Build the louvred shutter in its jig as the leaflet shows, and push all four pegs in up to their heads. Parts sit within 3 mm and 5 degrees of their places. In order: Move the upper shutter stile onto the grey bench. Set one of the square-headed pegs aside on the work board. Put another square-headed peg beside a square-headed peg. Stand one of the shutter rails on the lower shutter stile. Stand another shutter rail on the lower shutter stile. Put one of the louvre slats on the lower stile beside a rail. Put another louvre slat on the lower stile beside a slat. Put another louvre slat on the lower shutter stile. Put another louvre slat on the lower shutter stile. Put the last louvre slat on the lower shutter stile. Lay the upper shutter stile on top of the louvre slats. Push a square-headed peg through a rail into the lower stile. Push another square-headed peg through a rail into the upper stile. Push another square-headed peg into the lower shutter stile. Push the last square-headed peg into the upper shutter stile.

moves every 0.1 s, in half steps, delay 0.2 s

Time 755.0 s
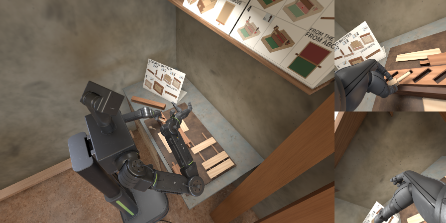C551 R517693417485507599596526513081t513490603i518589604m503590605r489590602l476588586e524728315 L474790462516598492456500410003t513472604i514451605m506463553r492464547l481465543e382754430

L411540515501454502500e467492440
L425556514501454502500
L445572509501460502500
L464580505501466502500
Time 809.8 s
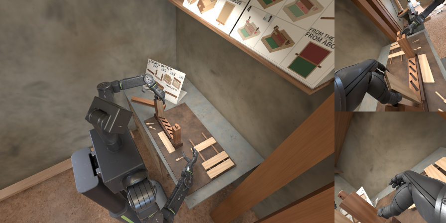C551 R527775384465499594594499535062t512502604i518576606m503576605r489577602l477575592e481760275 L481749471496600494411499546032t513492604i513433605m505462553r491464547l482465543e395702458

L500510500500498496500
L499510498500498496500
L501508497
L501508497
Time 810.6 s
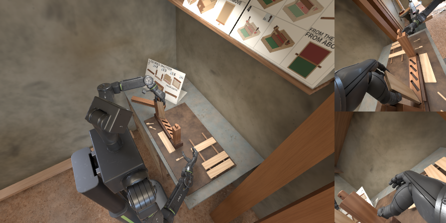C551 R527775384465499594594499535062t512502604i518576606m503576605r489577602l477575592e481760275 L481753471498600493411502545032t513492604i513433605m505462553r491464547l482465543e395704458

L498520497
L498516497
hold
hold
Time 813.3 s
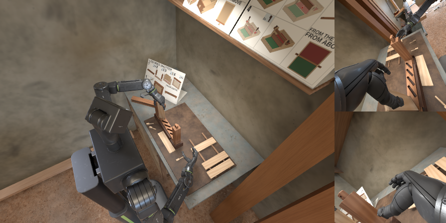C551 R527775384465499594594499535062t512502604i518576606m503576605r489577602l477575592e481760275 L480753459499600501414499551044t513500604i513424605m505463562r491465555l482466549e390701456

L516572393518520494500
L518572392518522494500
L517570390518522494500
L518570392518520494500
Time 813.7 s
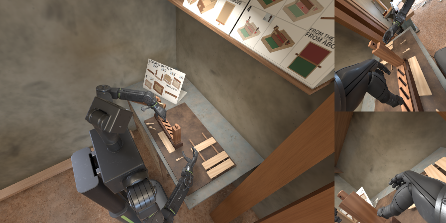C551 R527775384465499594594499535062t512502604i518576606m503576605r489577602l477575592e481760275 L482766441503599512421495561042t513498605i513424605m505463562r491466555l482467550e392707455

L521570393519520493500
L524574398520520495500
L527578403520522495500e537600432
L529582416519520496500
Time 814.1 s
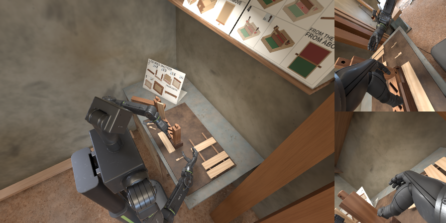C551 R527775384465499594594499535062t512502604i518576606m503576605r489577602l477575592e481760275 L486779422508597522429490570042t513498605i513424605m505463562r491466555l482467550e396726448

L534586431516518495500
L530582452511514496500
L521576472508510498500
L508556486
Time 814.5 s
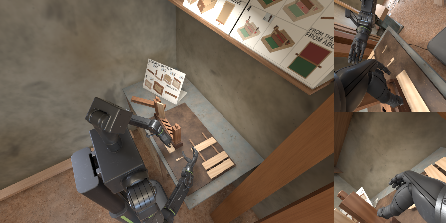C551 R527775384465499594594499535062t512502604i518576606m503576605r489577602l477575592e481760275 L491794407514594532438483577042t513498605i513424605m505463562r491466555l482467550e403743436

L501530495
hold
L497500499
hold
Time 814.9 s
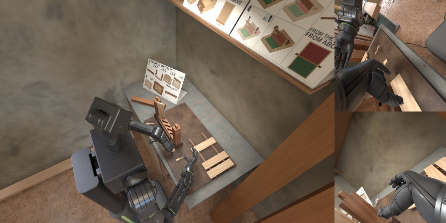C551 R527775384465499594594499535062t512502604i518576606m503576605r489577602l477575592e481760275 L494805404516592535441481579042t513498605i513424605m505463562r491466555l482467550e406748431

hold
hold
hold
L501500502
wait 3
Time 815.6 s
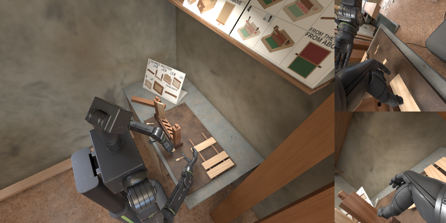C551 R527775384465499594594499535062t512502604i518576606m503576605r489577602l477575592e481760275 L494805404516592535441481579042t513498605i513424605m505463562r491466555l482467550e406748431

hold
L497512499
L496526498
L496532498
L496528498
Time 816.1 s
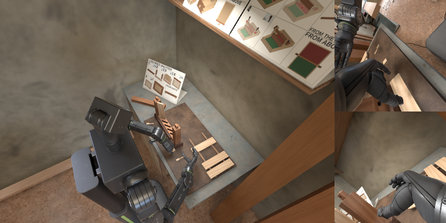C551 R527775384465499594594499535062t512502604i518576606m503576605r489577602l477575592e481760275 L494806404516592535441481579042t513498605i513424605m505463562r491466555l482467550e406748431

L493516504
L486506513
L479502515502500499500
L472502512
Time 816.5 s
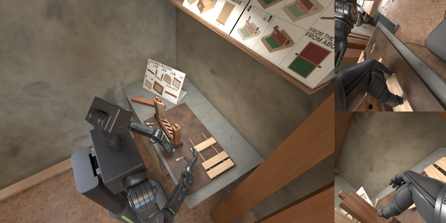C551 R527775384465499594594499535062t512502604i518576606m503576605r489577602l477575592e481760275 L494811404516592535441481579042t513498605i513423605m505463562r491466555l482467550e406748430

L468500509
L467500507
L467500507i501503501
L467500507
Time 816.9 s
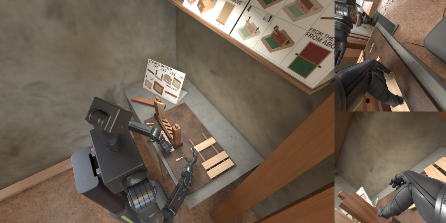C551 R527775384465499594594499535062t512502604i518576606m503576605r489577602l477575592e481760275 L490811407517592535441481578043t513498605i512422605m505463562r491466555l482467550e403746432

L467500507
L471500505
L480488502i501502500
L490476499
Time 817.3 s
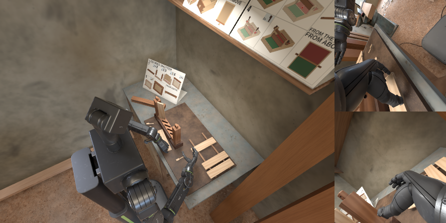C551 R527775384465499594594499535062t512502604i518576606m503576605r489577602l477575592e481760275 L484811408517592535441481578042t513498605i512423606m505463562r491466555l482467550e398743434

L499462498500500500500
L503460498i500499500
L503470498
hold
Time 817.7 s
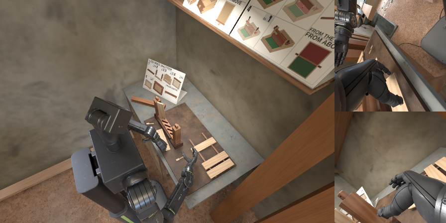C551 R527775384465499594594499535062t512502604i518576606m503576605r489577602l477575592e481760275 L482807409517592535441481578041t513498605i513425606m505463562r491466555l482467550e396740436

L499494498
hold
hold
R502500487493500492500
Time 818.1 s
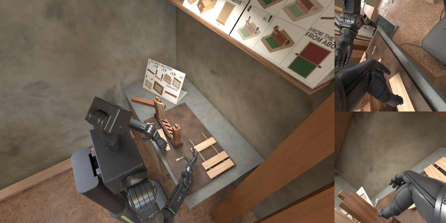C551 R527775384465499594594499535062t512502604i518576606m503576605r489577602l477575592e481760275 L482804409517592535441481578042t513498605i513424606m505463562r491466555l482467550e396739437

R507500477487498486500
R512500465479498480500
R514502457474498476500
R517502453472498472500
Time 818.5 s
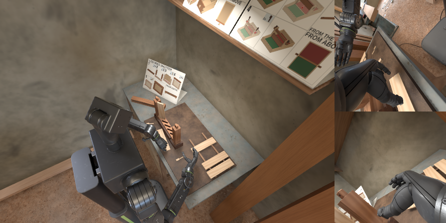C551 R528775382465504594594496535062t512502604i518576606m503576605r489577602l477575592e483759273 L482804409517592535441481579042t513498605i513424606m505463562r491466555l482467550e396739437

R516504451471496470500
R514504452468496470500
R514504452468496470500 L499496498
R516502451468496470500 L506476494
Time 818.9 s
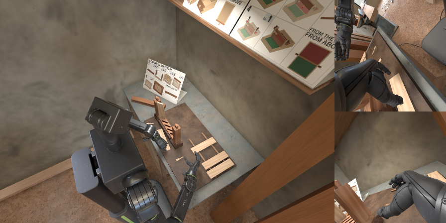C551 R531776375466525591592488537062t512502604i518576606m503576605r489577602l477575592e492752262 L482804409517592535441481578042t513498605i513424606m505463562r491466555l482467550e396739437

R516504451468496470500 L519454489503502501500
R516504451468496470500 L547452473507504500500e544534484
R517504453468496470500 L577464457510508501500e577558465
R516504451468496470500 L599478444513508502500
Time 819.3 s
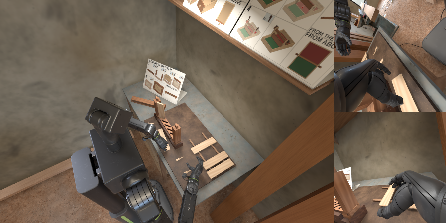C551 R534778366471549583588479543062t512502604i518576606m503576605r489577602l477575592e505740252 L484800408517592535441481579042t513498605i513424606m505463562r491466555l482467550e397739437

R516504451468496470500 L611484440514510501500
R514506452468496470500 L612488437514510501500
R512506453469496471500e534442487 L612488437514510501500
R513506455469496471500 L611492440509508499500
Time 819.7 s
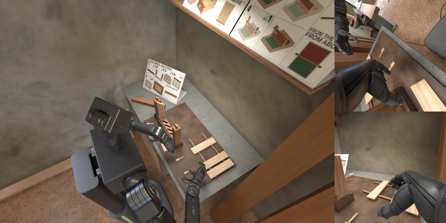C551 R537780357481568570582472549062t512502604i518576606m503576605r489577602l477575592e516727247 L500795400518589541445474580042t513498605i513424606m505463562r491466555l482467550e413750430

R513506455468496470500 L612494442502508496500
R513506455468496470500 L614500445494508494500
R511506455468496470500 L613506448485508490500
R512506456468496470500 L613510452476506486500e588480472
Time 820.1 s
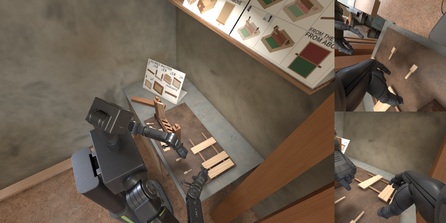C551 R540781348494583555576468557062t512502604i518576606m503576605r489577602l477575592e520718245 L521794389520587546450469581042t513498605i513424606m505463562r491466555l482467550e436755419

R512506456467496471500 L611514456468504484500e580476479
R513508458467498471500 L606520459465504483500
R511508459469498472500 L595526465466502485500
R510508462472498472500 L568538477475502489500
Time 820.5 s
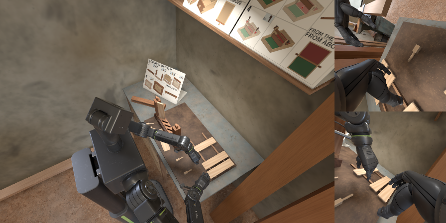C551 R543783339509592538568467565062t512502604i518576606m503576605r489577602l477575592e521713243 L542796379526590535452481586042t513498605i513424606m505463562r491466555l482467550e453753413

R508506465476496475500 L539544487484500493500
R504504472479498480500 L514536496
R502502480485498486500 L503518501
R500500488490500492500 L497504502498500497500
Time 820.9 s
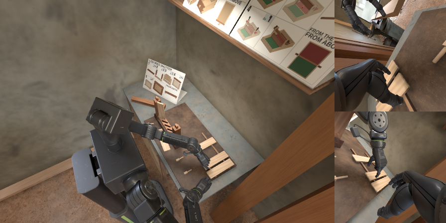C551 R546785331525595521562468572062t512502604i518576606m503576605r489577602l477575592e521711241 L556802372532593519453498588042t513498605i513424606m505463562r491466555l482467550e463749406

R500500496 L497500502
hold
hold
hold
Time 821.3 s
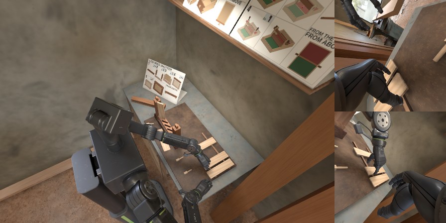C551 R547785328531594514559469575062t512502604i518576606m503576605r489577602l477575592e520711241 L557805372533593518453500588042t513498605i513424606m505463562r491466555l482467550e463749406

hold
hold
R497498502
R496498505 L496498500
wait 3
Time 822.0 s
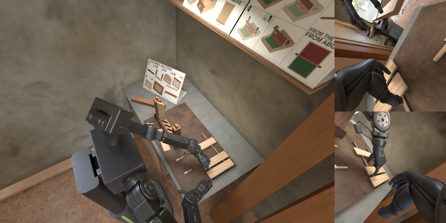C551 R547785328531594514559469575062t512502604i518576606m503576605r489577602l477575592e520711241 L557805372533593518453500588042t513498605i513424606m505463562r491466555l482467550e463749406

L479506492
L465514483
L470528488
L490534499
